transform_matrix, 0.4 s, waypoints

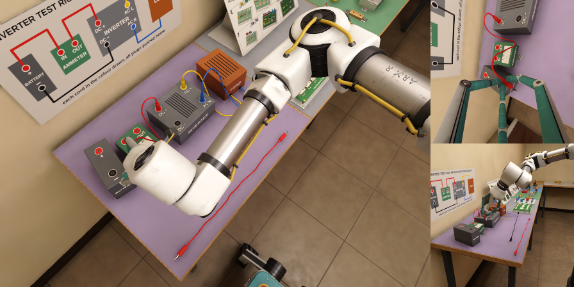R 594 -2 179, 58 -6 -82, -76 33 -56, 8, tips 0 -8 198, 15 7 200, -5 4 198. Base. Camera 267 91 819, 28 -37 -88, -76 -65 3
matrix: -0.297 -0.762 0.575 0.594 -0.944 0.326 -0.056 -0.002 -0.145 -0.559 -0.816 0.179; gripper: 0.008; thumb: 0.000 -0.008 0.198; index: 0.015 0.007 0.200; middle: -0.005 0.004 0.198
base: 0.000 0.000 0.000

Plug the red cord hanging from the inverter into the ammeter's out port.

matrix: -0.057 -0.466 0.883 0.662 -0.995 -0.044 -0.087 -0.056 0.079 -0.884 -0.461 0.194; gripper: 0.000; thumb: 0.000 0.000 0.195; index: -0.001 -0.004 0.194; middle: 0.003 0.005 0.196
